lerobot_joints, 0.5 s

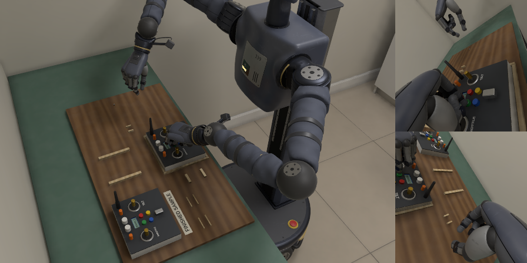R joints 119 70 -123 129 78 -46 28, 452 -214 139, 1 0 -100, 81 59 1, 7, tips 15 31 124, 16 63 126, 7 43 74, -10 40 66, -22 39 60. L joints 81 51 -106 130 28 -28 50, 414 24 59, 17 -29 -94, -45 82 -34, 0, tips 21 -44 80, 17 -51 125, 6 -43 75, -10 -40 66, -22 -39 59. Torso joints 628. Base. Camera 765 894 1018, -32 -64 -69, -90 44 1
{"right_j1.pos": 119.3, "right_j2.pos": 69.6, "right_j3.pos": -122.5, "right_j4.pos": 128.6, "right_j5.pos": 78.2, "right_j6.pos": -46.0, "right_j7.pos": 27.7, "right_grip.pos": 7, "right_thumb_x.pos": 14.9, "right_thumb_y.pos": 30.9, "right_thumb_z.pos": 124.5, "right_index_x.pos": 15.5, "right_index_y.pos": 62.6, "right_index_z.pos": 125.6, "right_middle_x.pos": 6.5, "right_middle_y.pos": 43.2, "right_middle_z.pos": 73.7, "right_ring_x.pos": -9.9, "right_ring_y.pos": 40.1, "right_ring_z.pos": 66.0, "right_little_x.pos": -21.6, "right_little_y.pos": 38.7, "right_little_z.pos": 59.6, "left_j1.pos": 80.6, "left_j2.pos": 50.8, "left_j3.pos": -106.1, "left_j4.pos": 129.7, "left_j5.pos": 28.5, "left_j6.pos": -27.7, "left_j7.pos": 49.9, "left_grip.pos": 0, "left_thumb_x.pos": 20.9, "left_thumb_y.pos": -43.8, "left_thumb_z.pos": 80.3, "left_index_x.pos": 16.6, "left_index_y.pos": -51.5, "left_index_z.pos": 125.4, "left_middle_x.pos": 6.1, "left_middle_y.pos": -43.5, "left_middle_z.pos": 74.5, "left_ring_x.pos": -10.2, "left_ring_y.pos": -40.0, "left_ring_z.pos": 66.0, "left_little_x.pos": -22.2, "left_little_y.pos": -39.0, "left_little_z.pos": 59.4, "t1.pos": 628.3, "forward.pos": 0.0, "left.pos": 0.0, "turn_left.pos": 0.0}

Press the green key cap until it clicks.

{"right_j1.pos": 119.2, "right_j2.pos": 69.1, "right_j3.pos": -122.5, "right_j4.pos": 127.7, "right_j5.pos": 78.9, "right_j6.pos": -45.8, "right_j7.pos": 27.2, "right_grip.pos": 8, "right_thumb_x.pos": 15.0, "right_thumb_y.pos": 31.1, "right_thumb_z.pos": 124.6, "right_index_x.pos": 14.8, "right_index_y.pos": 61.8, "right_index_z.pos": 125.5, "right_middle_x.pos": 6.5, "right_middle_y.pos": 43.2, "right_middle_z.pos": 73.8, "right_ring_x.pos": -9.9, "right_ring_y.pos": 40.1, "right_ring_z.pos": 65.8, "right_little_x.pos": -21.2, "right_little_y.pos": 39.1, "right_little_z.pos": 58.9, "left_j1.pos": 78.7, "left_j2.pos": 50.0, "left_j3.pos": -107.2, "left_j4.pos": 127.4, "left_j5.pos": 27.8, "left_j6.pos": -27.3, "left_j7.pos": 49.4, "left_grip.pos": 0, "left_thumb_x.pos": 20.9, "left_thumb_y.pos": -43.9, "left_thumb_z.pos": 80.3, "left_index_x.pos": 17.5, "left_index_y.pos": -45.8, "left_index_z.pos": 123.7, "left_middle_x.pos": 6.3, "left_middle_y.pos": -43.7, "left_middle_z.pos": 75.3, "left_ring_x.pos": -10.2, "left_ring_y.pos": -40.0, "left_ring_z.pos": 66.7, "left_little_x.pos": -22.1, "left_little_y.pos": -39.0, "left_little_z.pos": 59.3, "t1.pos": 626.2, "forward.pos": 0.0, "left.pos": 0.0, "turn_left.pos": 0.0}
